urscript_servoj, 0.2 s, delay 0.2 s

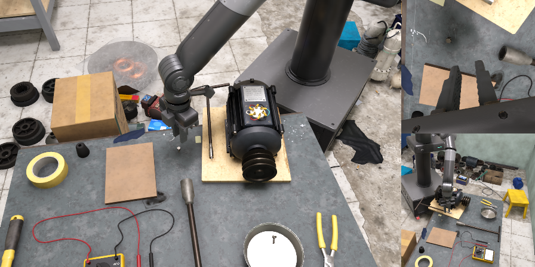R joints -7 83 -31 63 48 44 -22, 750 -107 135, 4 0 -100, 21 98 1, 22. Camera 1180 293 871, -50 -38 -78, -59 81 -1
servoj([-0.1309, 1.4482, -0.5485, 1.0998, 0.8441, 0.7656, -0.3893])
rq_move(204)

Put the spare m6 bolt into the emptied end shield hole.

servoj([-0.0476, 1.5755, -0.5322, 1.0009, 0.8363, 0.7540, -0.3639])
